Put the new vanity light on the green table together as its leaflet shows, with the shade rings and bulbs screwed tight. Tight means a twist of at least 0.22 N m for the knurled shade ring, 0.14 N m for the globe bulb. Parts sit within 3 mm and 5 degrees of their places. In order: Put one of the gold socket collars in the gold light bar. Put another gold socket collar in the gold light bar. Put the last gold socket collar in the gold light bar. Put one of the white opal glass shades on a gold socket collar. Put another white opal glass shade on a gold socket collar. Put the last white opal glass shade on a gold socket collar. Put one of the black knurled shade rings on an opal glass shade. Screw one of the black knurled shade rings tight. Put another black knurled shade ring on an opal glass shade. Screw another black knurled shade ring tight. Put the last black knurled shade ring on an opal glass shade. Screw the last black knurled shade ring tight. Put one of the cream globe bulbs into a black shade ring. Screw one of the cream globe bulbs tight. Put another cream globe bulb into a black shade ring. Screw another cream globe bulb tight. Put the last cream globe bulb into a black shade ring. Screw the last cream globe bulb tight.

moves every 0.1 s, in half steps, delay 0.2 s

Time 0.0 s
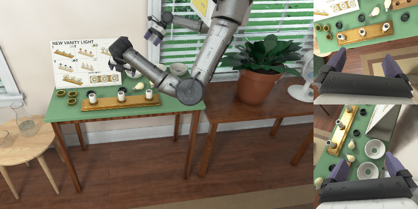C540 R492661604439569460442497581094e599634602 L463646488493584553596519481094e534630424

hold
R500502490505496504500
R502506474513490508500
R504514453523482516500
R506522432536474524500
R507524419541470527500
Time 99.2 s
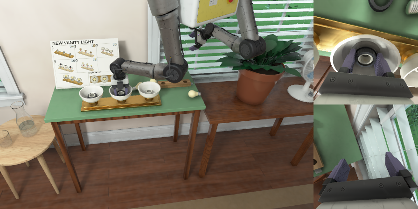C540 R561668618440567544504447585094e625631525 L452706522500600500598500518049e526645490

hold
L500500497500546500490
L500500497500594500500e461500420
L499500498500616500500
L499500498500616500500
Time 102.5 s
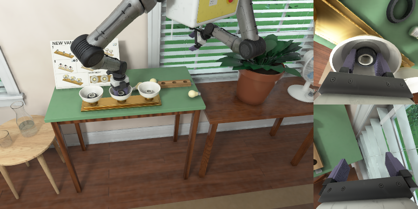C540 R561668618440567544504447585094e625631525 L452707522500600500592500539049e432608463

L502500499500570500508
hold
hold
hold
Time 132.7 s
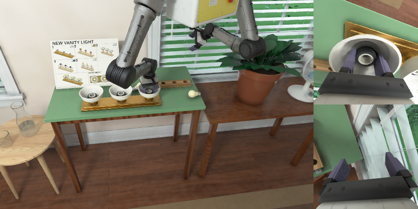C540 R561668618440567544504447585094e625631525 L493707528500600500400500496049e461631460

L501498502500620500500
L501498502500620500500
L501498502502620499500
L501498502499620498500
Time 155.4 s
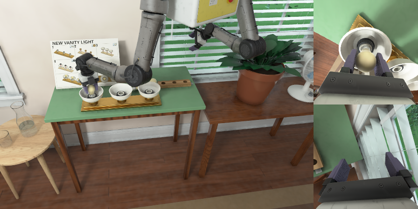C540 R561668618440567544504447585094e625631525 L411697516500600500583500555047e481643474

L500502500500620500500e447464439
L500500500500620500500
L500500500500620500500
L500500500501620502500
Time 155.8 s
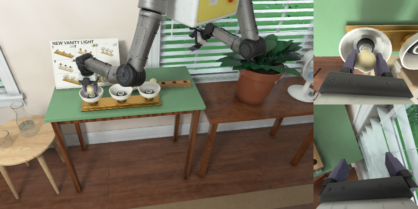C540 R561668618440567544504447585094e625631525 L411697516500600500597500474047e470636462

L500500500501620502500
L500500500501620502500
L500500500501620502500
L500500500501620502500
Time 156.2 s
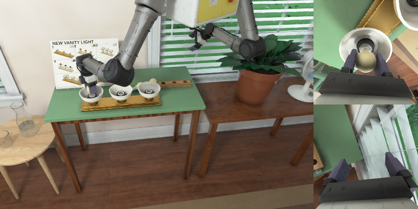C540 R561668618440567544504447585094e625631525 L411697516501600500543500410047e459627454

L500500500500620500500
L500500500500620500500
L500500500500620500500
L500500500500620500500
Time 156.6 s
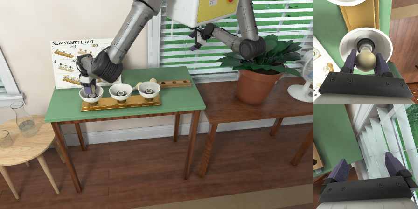C540 R561668618440567544504447585094e625631525 L411697516500600500459500409047e449618451

L500500500500620500500
L500500500500620500500
L500500500500620500500
L500500500500620500500
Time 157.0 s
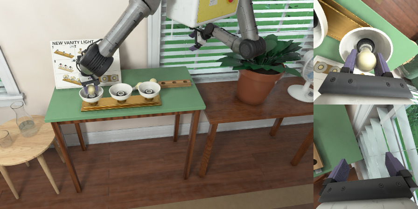C540 R561668618440567544504447585094e625631525 L411697516500600500404500472047e442611451

L500500500500622500500
L500500500500620500500
L500500500500620500500
L500500500500620500500
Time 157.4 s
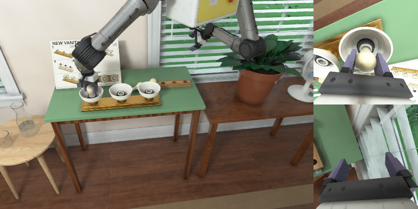C540 R561668618440567544504447585094e625631525 L411697516500600500417500556047e436605453

L500500500500620500500
L500500500498620501500
L500500500500620500500
L500500500500620500500
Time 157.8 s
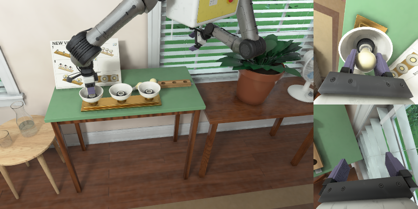C540 R561668618440567544504447585094e625631525 L411697516500600500488500599047e432601454

L500500500500620500500
L500500500500620500500
L500500500500612500511
L500500500500572500500
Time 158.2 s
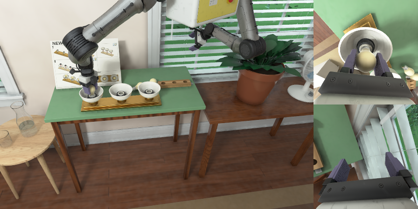C540 R561668618440567544504447585094e625631525 L411697516500600500568500573047e429598456

L500500500500528500500
hold
L500500500500500500500
hold
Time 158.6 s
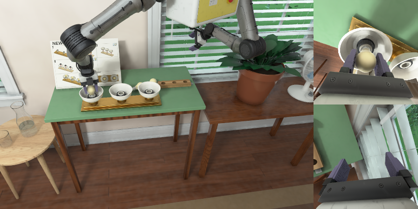C540 R561668618440567544504447585094e625631525 L411697516500600500592500538057e428597457

L500500500500492500500
L500500500500452500500
L500500500500410500500
L500500500500386500500
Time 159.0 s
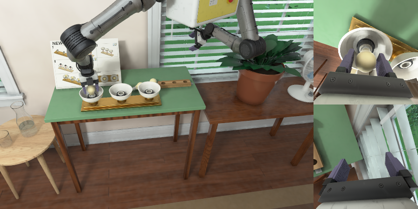C540 R561668618440567544504447585094e625631525 L411697516500600500590500543058e429598457

L500500500500380500500
L500500500500380500500
L500500500498382501500
L500500500498382501500
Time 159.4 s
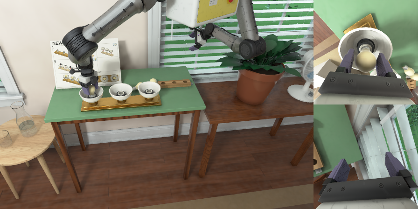C540 R561668618440567544504447585094e625631525 L411697516500600500531500595058e431600455

L503500500500380500500
L500500500500380500500e523522491
L500500500500382500500
L500502500500382500500
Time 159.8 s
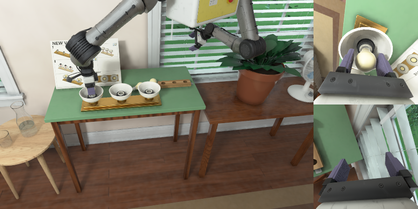C540 R561668618440567544504447585094e625631525 L411697516500600500448500586058e435604453

L500500500500382500500
L500500500500382500500
L500500500500380500500
L500500500500380500500
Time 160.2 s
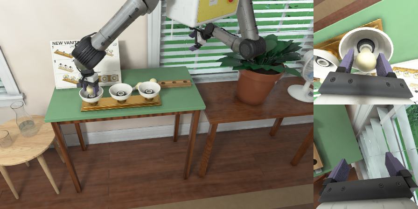C540 R561668618440567544504447585094e625631525 L411697516500600500401500517058e440609452

L500500500500382500500
L500500500500382500500
L500502500500380500500
L501502502500380500500
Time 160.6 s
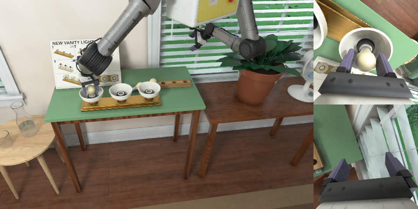C540 R561668618440567544504447585094e625631525 L411697516500600500423500437058e446615451

L501500502500382500500
L500500500500382500500
L500500500500382500500
L500500500500382500500
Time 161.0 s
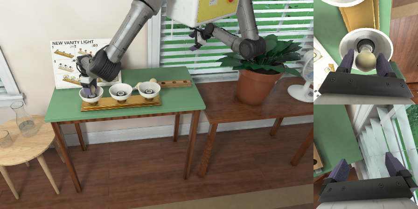C540 R561668618440567544504447585094e625631525 L411697516500600500498500400058e455623453

L501500502500382500500
L500502500499382498500
L500502500499382498500
L500500500498382501500
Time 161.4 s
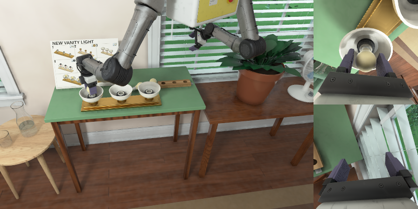C540 R561668618440567544504447585094e625631525 L411697516500600501574500433058e466632458

L500500500498382501500
L501500502498380501500
L500500503498388501483
L501500502500430500500
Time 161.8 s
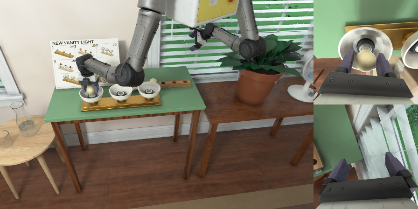C540 R561668618440567544504447585094e625631525 L411697516501600500599499512058e478641469

L498500501500474500500
hold
hold
hold
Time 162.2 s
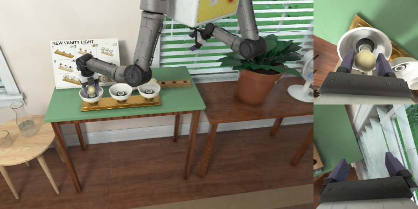C540 R561668618440567544504447585094e625631525 L411698516501600500585499552048e481643475

hold
hold
L498500501501548502490e479488466
L498500501501596502500
L500500500500618500500
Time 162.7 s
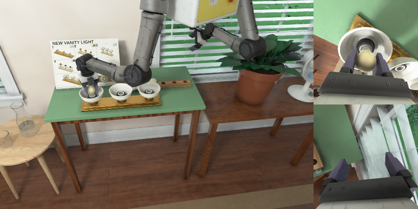C540 R561668618440567544504447585094e625631525 L411698516501600500587500550047e480642473

L500500500498618501500e447462442
L500500500498620501500
L501500502500620500500
L501500502500618500500
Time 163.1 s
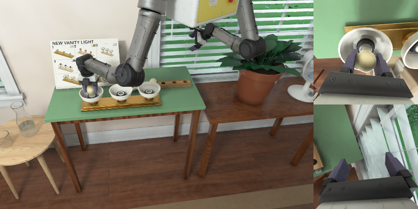C540 R561668618440567544504447585094e625631525 L411698516500600500595500469047e469635461

L501500502500618500500
L501500502500620500500
L501500502502620499500
L501500502502618499500
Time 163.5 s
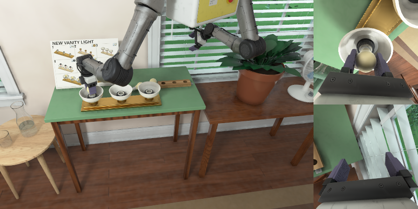C540 R560668618440567544504447585094e625631525 L411698516500600500539500408047e458626454

L503500500500618500500
L503500500500618500500
L502500499502618499500
L502500499502618499500
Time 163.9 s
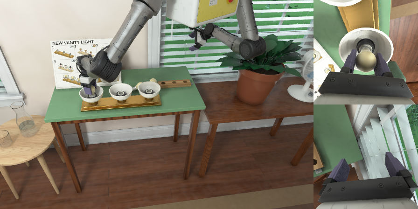C540 R560668618440567544504447585094e625631525 L411698516500600500456500410047e449618452

L502498499500618500500
L502498499500620500500
L502498499499620498500
L502498499499618498500
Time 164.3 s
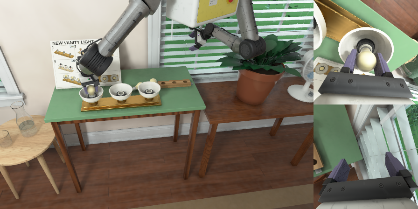C540 R561668618440567544504447585094e625631525 L411698516500600500403500475047e441611452

L500498497500618500500
L500498497500618500500
L499498498499620498500
L499498498498620501500
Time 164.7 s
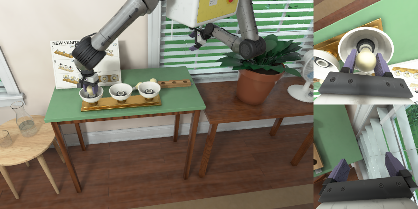C540 R561668618440567544504447585094e625631525 L411698516500600501418500557047e436606453

L499498498498618501500
L499498498498618501500
L499498498500618500500
L499498498500620500500
